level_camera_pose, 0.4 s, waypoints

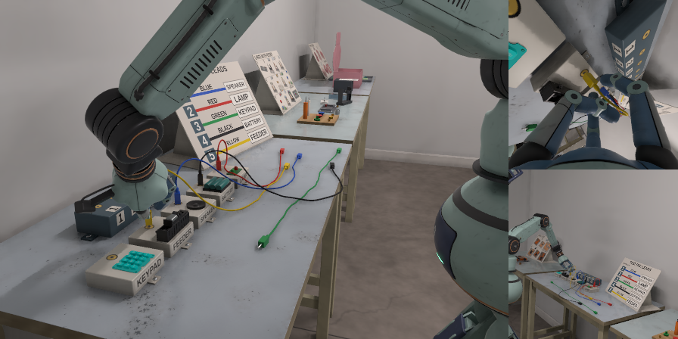R -193 311 669, -11 77 63, -12 -64 76, 31, tips 0 28 103, 18 10 147, -18 11 147. Base. Camera 378, 0 33 94, 100 0 0
R452578417489577563488436576031t500500500i500500500m500500500 B500500500

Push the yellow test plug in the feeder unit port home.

R452578417489577563488436576015i489494499m511494499
